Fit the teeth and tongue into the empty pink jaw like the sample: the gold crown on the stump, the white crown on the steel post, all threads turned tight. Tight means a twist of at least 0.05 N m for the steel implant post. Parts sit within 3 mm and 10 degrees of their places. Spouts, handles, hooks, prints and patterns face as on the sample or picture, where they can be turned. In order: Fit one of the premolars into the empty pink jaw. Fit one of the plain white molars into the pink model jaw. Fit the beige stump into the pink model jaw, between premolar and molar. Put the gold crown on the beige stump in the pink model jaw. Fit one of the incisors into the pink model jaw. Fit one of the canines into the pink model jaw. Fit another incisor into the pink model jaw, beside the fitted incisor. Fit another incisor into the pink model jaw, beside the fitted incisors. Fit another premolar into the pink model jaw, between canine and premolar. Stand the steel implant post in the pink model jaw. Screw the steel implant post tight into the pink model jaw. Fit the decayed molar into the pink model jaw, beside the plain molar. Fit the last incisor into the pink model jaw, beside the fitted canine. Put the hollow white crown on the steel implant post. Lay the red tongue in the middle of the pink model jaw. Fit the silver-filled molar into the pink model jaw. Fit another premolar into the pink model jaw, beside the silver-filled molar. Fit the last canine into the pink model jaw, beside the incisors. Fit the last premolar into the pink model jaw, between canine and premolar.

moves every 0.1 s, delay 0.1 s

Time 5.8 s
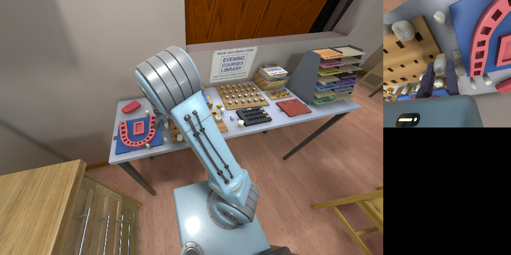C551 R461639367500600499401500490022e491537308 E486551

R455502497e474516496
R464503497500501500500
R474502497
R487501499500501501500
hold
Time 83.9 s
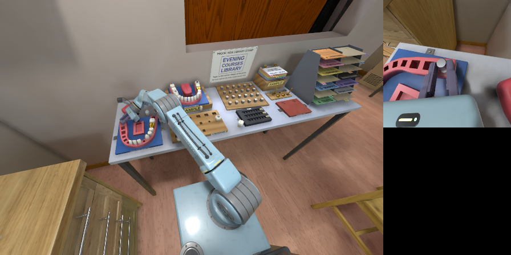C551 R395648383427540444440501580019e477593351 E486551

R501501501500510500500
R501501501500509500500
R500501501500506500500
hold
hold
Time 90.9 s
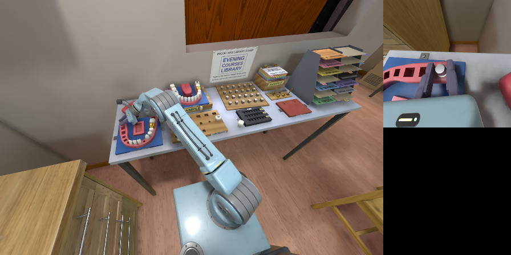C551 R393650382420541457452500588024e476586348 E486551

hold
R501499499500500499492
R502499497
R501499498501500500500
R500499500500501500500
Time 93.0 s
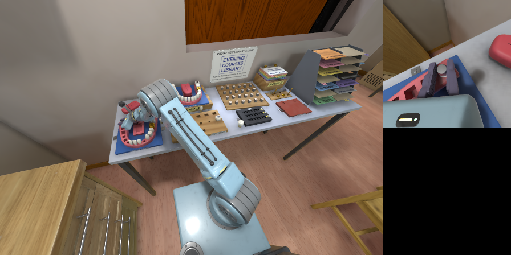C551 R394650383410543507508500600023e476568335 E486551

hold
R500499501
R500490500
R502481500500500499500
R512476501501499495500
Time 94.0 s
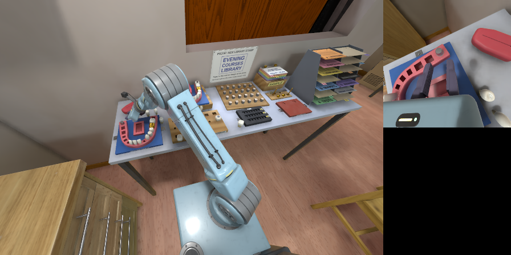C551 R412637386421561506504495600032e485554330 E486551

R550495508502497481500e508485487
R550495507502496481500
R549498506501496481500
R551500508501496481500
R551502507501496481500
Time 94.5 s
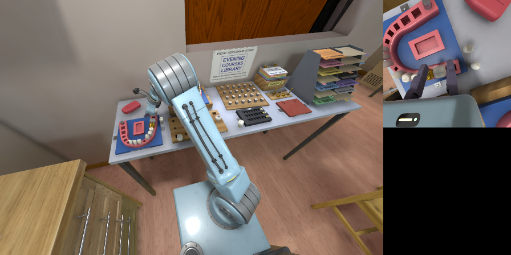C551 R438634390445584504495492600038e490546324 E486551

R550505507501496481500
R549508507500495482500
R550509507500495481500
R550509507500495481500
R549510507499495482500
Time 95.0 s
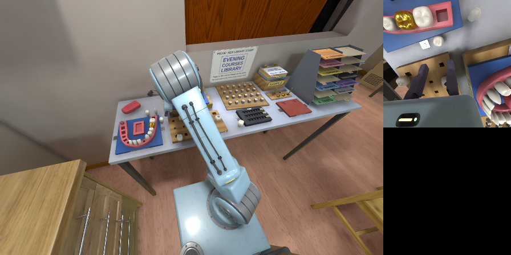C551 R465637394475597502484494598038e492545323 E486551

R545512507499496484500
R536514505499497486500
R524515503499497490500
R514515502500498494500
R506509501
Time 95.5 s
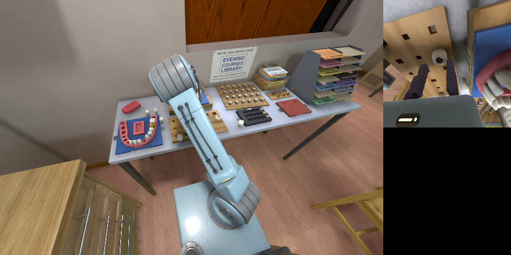C551 R484643397499600500476500597038e490548327 E486551

hold
hold
hold
R499502500
R499505500
R499509500
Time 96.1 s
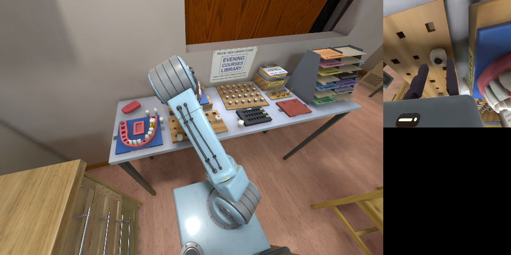C551 R485645397500600500476500597038e489549328 E486551

R500511500
R500512500499500500500
R500512500
R500509500
R500505498
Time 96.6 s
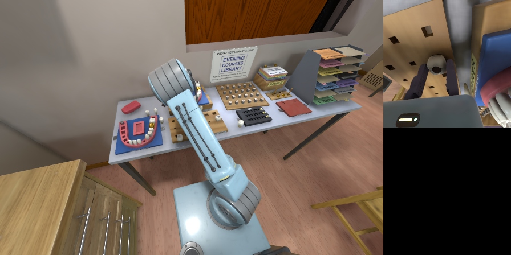C551 R485651397500600499476501597038e488552330 E486551

hold
hold
hold
R500500500500500500488
hold
hold
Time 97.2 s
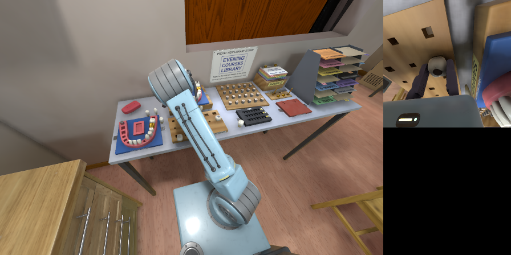C551 R485652396500600499476501597032e488552330 E486551

hold
hold
R500500500500500500493
R500500500500500500504
hold
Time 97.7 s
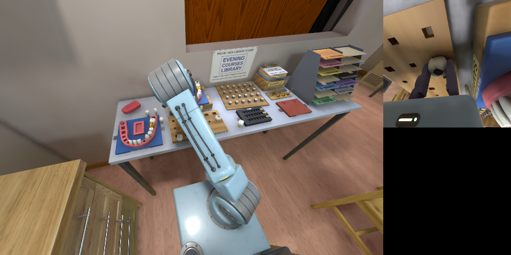C551 R485652396500600499476501597031e488552330 E486551

hold
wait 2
R500491500
R498482500500498500500e501493492
R490476500500492500500e501491490
R480475499500484500500e501492490
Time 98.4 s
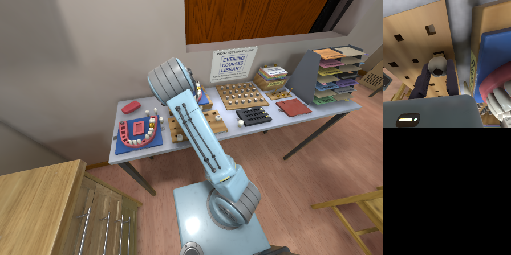C551 R484647396500600499473501596031e488550329 E486551

R472479498500477500500
R467484498500472501500
R464488498500470501500
R465489497500470500500
R464490496501470500500
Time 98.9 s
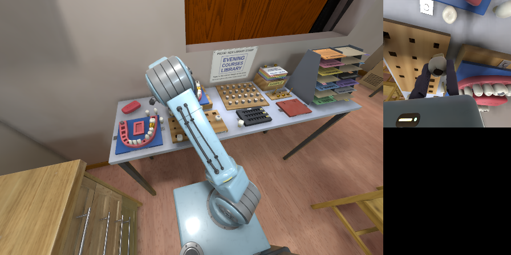C551 R467637395500600499432501574031e488548325 E486551

R464492496501470500500
R466496496500470500500
R466500496500469500500
R467503497500470500500
R467504496500471500500
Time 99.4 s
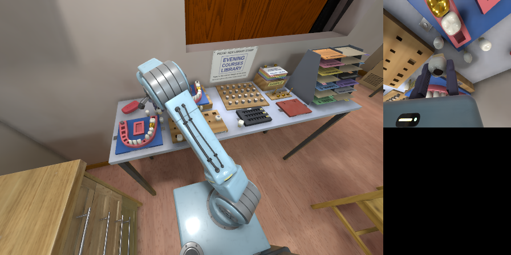C551 R449635393500600500403501525031e485551326 E486551

R473509496500476500500
R480514497500482501500
R488516499500489501500
R495515500500495500500
R499509499
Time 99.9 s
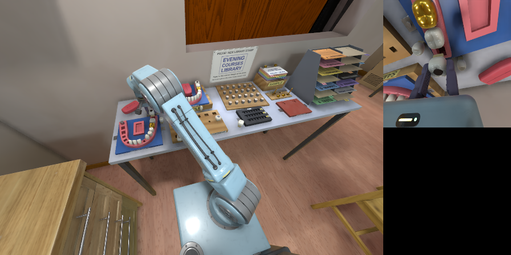C551 R437641392500600500400500490031e481557329 E486551

hold
hold
hold
R500501500
R500502500500499500500
R500503500
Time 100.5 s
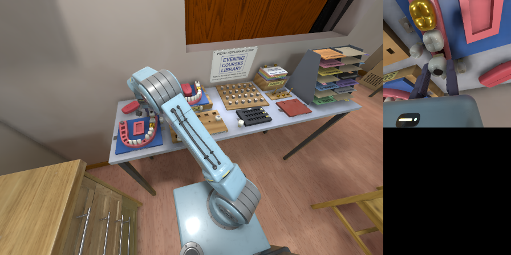C551 R437643392500600500401500490031e480558330 E486551

R500504500
R500507500
R500510500
R500512500
R500512500
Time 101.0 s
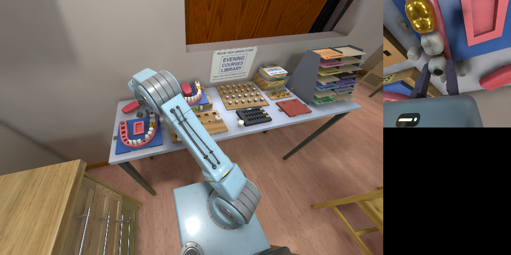C551 R437646392500600500401500489031e480559331 E486551

R500512500
R500513500
R500509500
hold
hold
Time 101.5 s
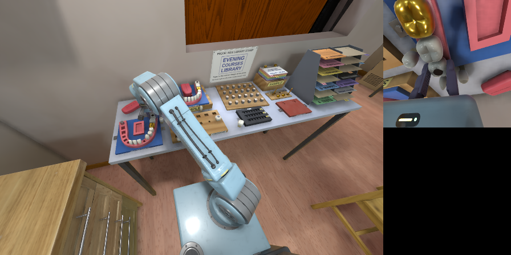C551 R437650392501600500401501489031e478561332 E486551

R500504500
R500502500500500500510
R498501500500500500507
R498500500
R498499500
R499498500
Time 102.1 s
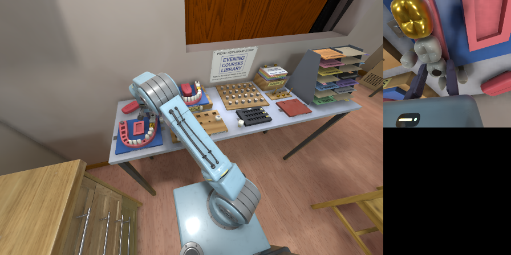C551 R437650392501600500401501489038e478561331 E486551

R500490500
R502481501
R510474503500498500500
R521474505500495500500
R535479509500492500500
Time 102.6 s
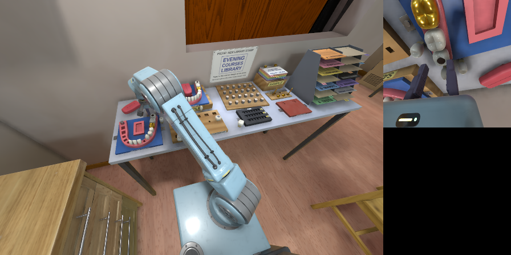C551 R439642392501600500401501487038e481558330 E486551

R546486512500490500483
R549491513499489500500
R550492512499488500500
R550493513500488500500
R551494513500489500500
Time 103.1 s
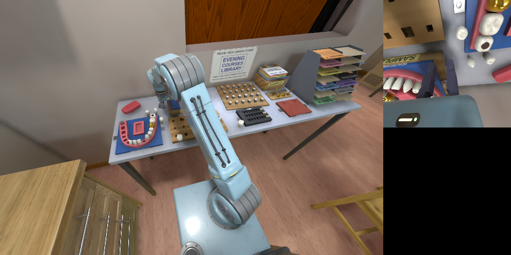C551 R464635399500600499405500467021e495549332 E486551

R551496513500489500500
R550497513500489500500
R551500513500489500500
R549502513500489500500
R548508513500489500500
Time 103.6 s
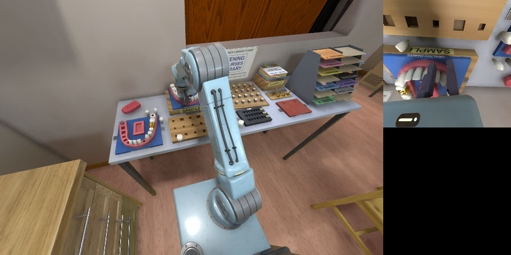C551 R492634406500600500414500448021e511544336 E486551

R547513513500489500500e520504512
R543517511500490500500
R536517509500492500500
R525517506500495500500
R514515504
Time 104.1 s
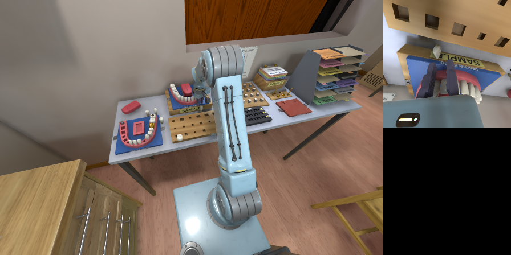C551 R514641412500600499425499434021e522546342 E486551

R504508502500499499500
hold
R500500500
hold
hold
R500503499501501501500
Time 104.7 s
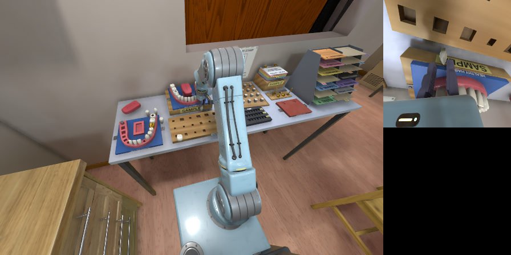C551 R517645412501600499426500433021e524548344 E486551

R500506499
R500510499
R499513500
R500514500
R500513500
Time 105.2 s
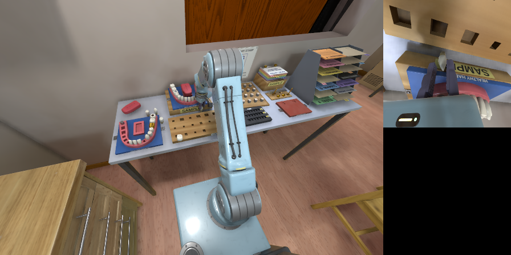C551 R517649412500600500425500433021e524549345 E486551

R501510501
R501506502
R501502501
hold
R500500500500500500489
R500500500
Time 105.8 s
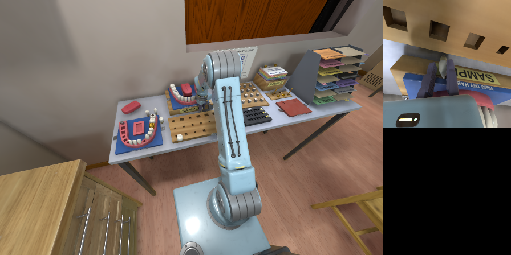C551 R517653412500600500425500433021e524551347 E486551

hold
hold
hold
R500500500500500500494
R500500500500500500504
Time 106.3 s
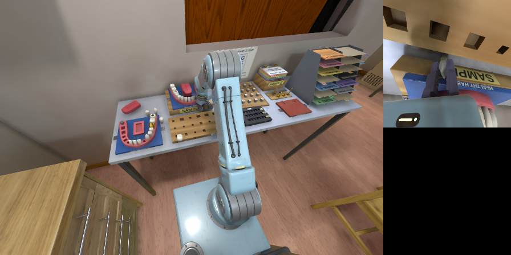C551 R517653412500600500425500433014e524551347 E486551

hold
hold
hold
hold
R500490500
R499479499
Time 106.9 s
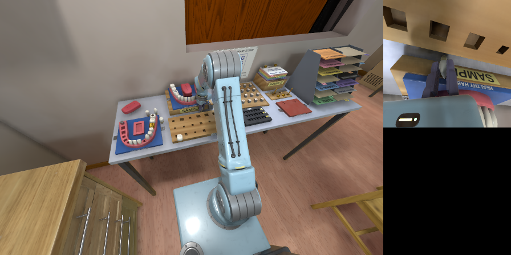C551 R517653412500600500425500433014e524551347 E486551

R494471495500497500500
R487471489500493500500
R475475479500486500500
R466483471500481500500
R460489466500478500500
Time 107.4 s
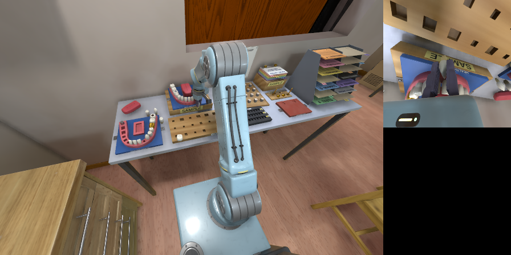C551 R509639406499600500436500423014e523543339 E486551

R460492466500478500500
R459492466499478500500
R459493466499477500500
R460494466500478500500
R460494466500478500500
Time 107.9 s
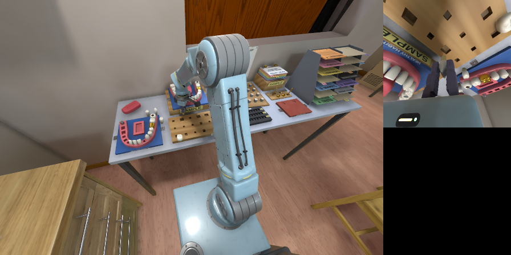C551 R487634387500600500473500404014e518536328 E486551

R459494466500477500500
R458495466500477500500
R458496466500477500500
R458497466499477500500
R459498467499477500500
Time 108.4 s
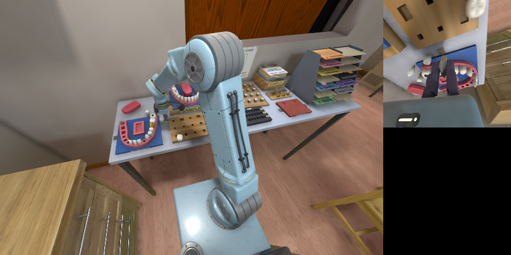C551 R464632369500600500516500401014e512534320 E486551

R459499467500478500500
R458501466500477500500
R461504468500478500500
R469512476500483501500
R478520483500489501500
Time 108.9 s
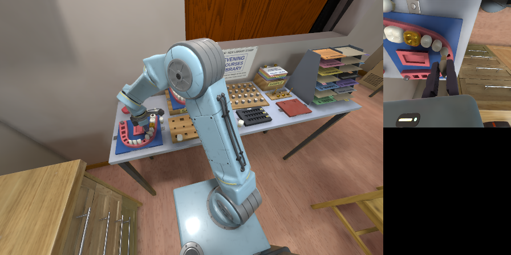C551 R443633351500600500555500416014e503535317 E486551

R489522492500494500500
R496518497
R500510500
R501504500
hold
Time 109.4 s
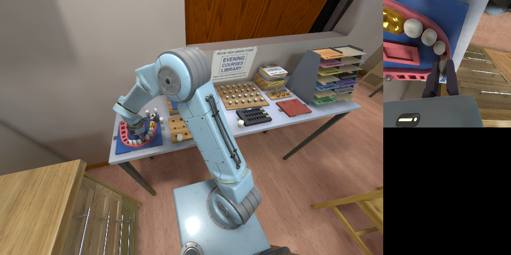C551 R438641348500600500561500421014e497539320 E486551

R500500500
hold
R500501500
R500503500499501500500
R500505501
R500506501
R500508500
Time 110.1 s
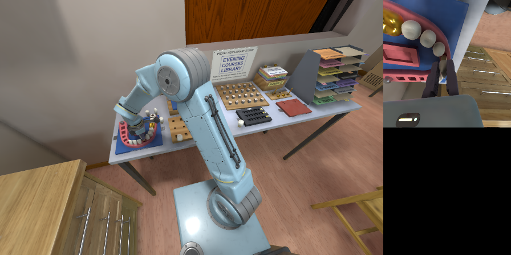C551 R438643348500600499560499420014e496540320 E486551

R500510500
R500512500
R500512500
R500512500
R500510500e493503500
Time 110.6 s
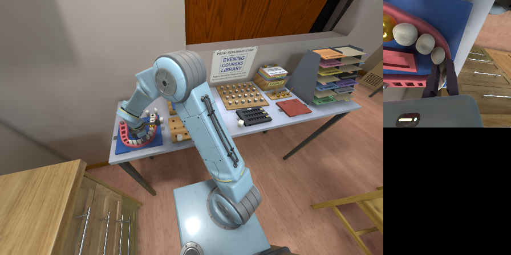C551 R438648348500600499560499420014e494542322 E486551

R500507500e495502498
Re498502500
hold
hold
R500503500500500500500
R500501500500500500510
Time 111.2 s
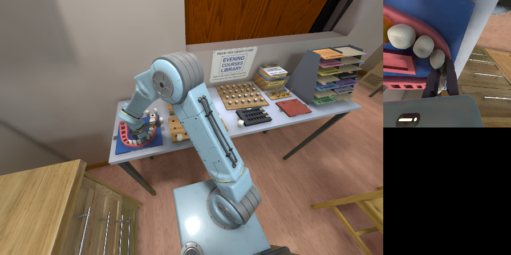C551 R438650348500600499560500420014e493543322 E486551

R501500499499500500507
R501500498
R501499499500500500500
R500498499
R500490500
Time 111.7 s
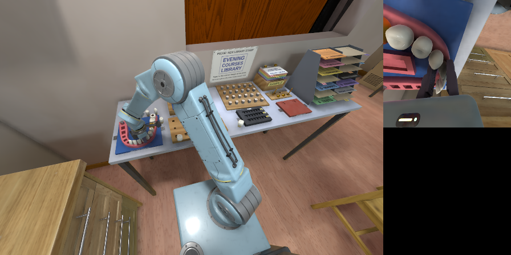C551 R439650347499600499560499420021e494542322 E486551

R501481500
R507473500500502500500
R515471500500505500519
R529479502500510500500
R541490503500514500500
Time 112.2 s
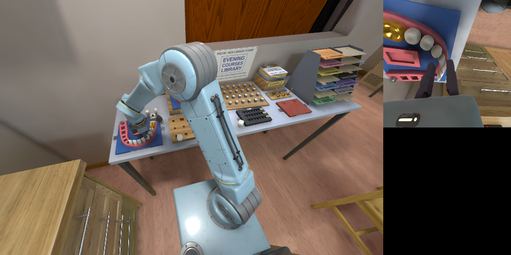C551 R443638348499600499556500417028e500537318 E486551

R548499503500517499500
R550505503500518499500
R550509503500518500500
R548511503500517500500
R546513503500515499500
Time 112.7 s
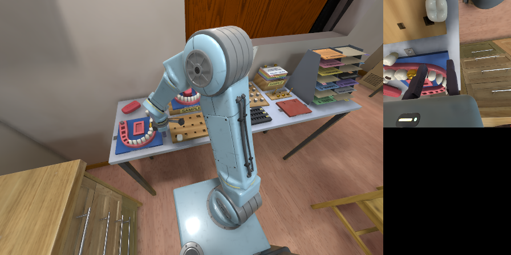C551 R469639349499600499527500404040e512530312 E486551

R540515503500513499500
R526515502500510500500
R516513501500506500500
R507508501
hold
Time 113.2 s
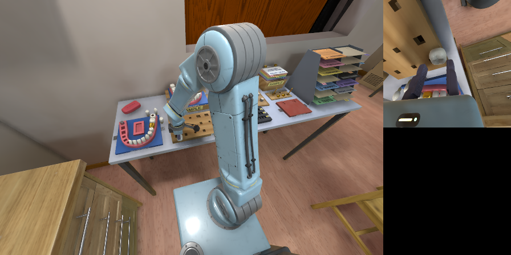C551 R485646350500600499509499400040e517529313 E486551

R500500500
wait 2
R499504500
R499508500500501499500
R500513500
R500516500
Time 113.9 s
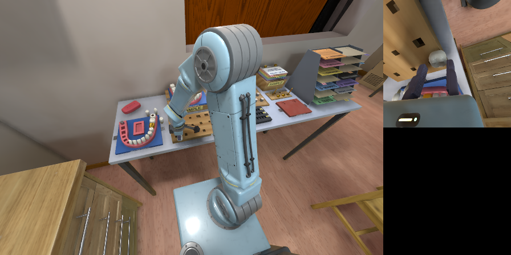C551 R485648350500600499508499400040e516530315 E486551

R500512501
R499506501
R500502501
hold
hold
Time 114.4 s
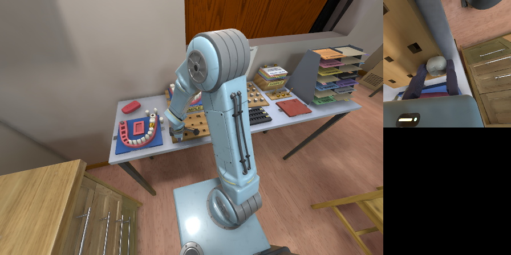C551 R485653351501600499508499400040e514532318 E486551

R500500500500500500488
hold
hold
hold
hold
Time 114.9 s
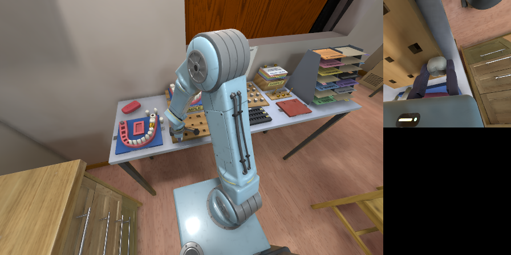C551 R485653351501600499508499400033e514532318 E486551

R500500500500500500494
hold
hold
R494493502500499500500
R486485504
